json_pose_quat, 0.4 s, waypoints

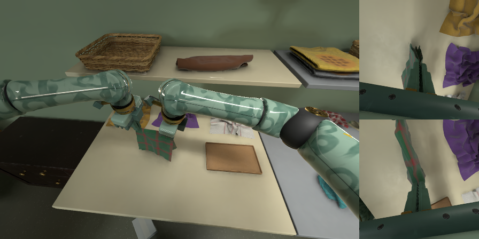R 454 75 997, 20 15 -97, 96 -21 17, 2. L 476 207 997, 18 -3 -98, 96 -22 18, 3. Base. Head 6 46. Camera 136 8 1406, 69 7 -72, 10 -100 0
{"right": {"position": [0.454, 0.075, 0.997], "rotation": [0.006, 0.768, 0.629, 0.125], "gripper": 0.002}, "left": {"position": [0.476, 0.207, 0.997], "rotation": [0.066, 0.779, 0.621, 0.062], "gripper": 0.003}, "base": [0.000, 0.000, 0.000], "head": [0.098, 0.800]}

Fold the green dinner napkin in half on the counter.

{"right": {"position": [0.481, 0.073, 1.001], "rotation": [0.011, 0.702, 0.699, 0.132]}, "left": {"position": [0.481, 0.212, 1.001], "rotation": [0.075, 0.715, 0.690, 0.076]}}
